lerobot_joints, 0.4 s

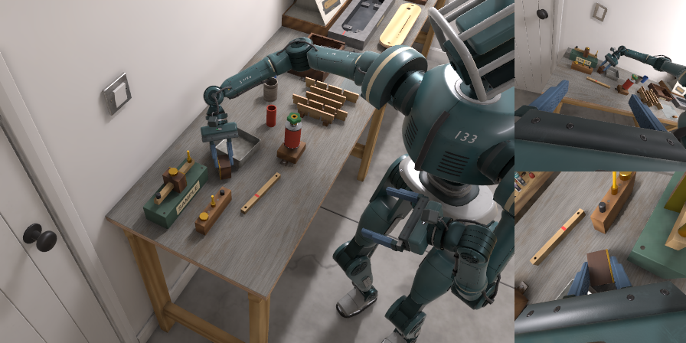R joints 27 74 -40 70 -56 71 -91, 441 -468 51, 25 61 -75, 92 -38 0, 36. L joints 19 6 1 142 -107 98 -5, 344 51 294, 27 -91 -31, -92 -34 20, 110. Torso joints 441. Base. Camera 932 402 1149, -38 -54 -75, -82 58 1
{"right_j1.pos": 27.4, "right_j2.pos": 74.5, "right_j3.pos": -39.5, "right_j4.pos": 69.7, "right_j5.pos": -56.0, "right_j6.pos": 70.8, "right_j7.pos": -91.3, "right_grip.pos": 32, "left_j1.pos": 19.5, "left_j2.pos": 6.2, "left_j3.pos": 0.8, "left_j4.pos": 141.8, "left_j5.pos": -106.5, "left_j6.pos": 97.7, "left_j7.pos": -4.7, "left_grip.pos": 100, "t1.pos": 440.8, "forward.pos": 0.0, "left.pos": 0.0, "turn_left.pos": 0.0}

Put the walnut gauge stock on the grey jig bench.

{"right_j1.pos": 35.3, "right_j2.pos": 78.2, "right_j3.pos": -40.5, "right_j4.pos": 83.0, "right_j5.pos": -68.9, "right_j6.pos": 75.7, "right_j7.pos": -78.7, "right_grip.pos": 0, "left_j1.pos": 19.5, "left_j2.pos": 6.2, "left_j3.pos": 0.8, "left_j4.pos": 141.7, "left_j5.pos": -106.5, "left_j6.pos": 97.7, "left_j7.pos": -4.7, "left_grip.pos": 100, "t1.pos": 440.7, "forward.pos": -0.1, "left.pos": -0.2, "turn_left.pos": 0.0}
